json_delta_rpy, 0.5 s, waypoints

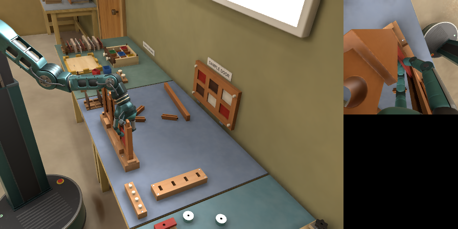R 537 309 147, -2 -5 -100, -99 -17 3, 3, tips 0 -7 152, 13 8 153, -7 4 152. Base. Camera 1337 -292 939, -54 62 -57, 73 68 4

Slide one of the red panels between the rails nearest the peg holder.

{"arm": {"position": {"x": -0.1, "y": -0.1, "z": 30.6}, "rotation": {"roll": 0.0, "pitch": 0.1, "yaw": 0.0}, "grip": 0.15, "thumb": {"thumb_x": 0.0, "thumb_y": -12.4, "thumb_z": -0.3}, "index": {"index_x": 8.0, "index_y": 4.9, "index_z": -1.0}, "middle": {"middle_x": -10.6, "middle_y": 6.4, "middle_z": -0.2}}, "base": {"forward": 0.1, "left": 0.0, "turn_left": 0.0}}
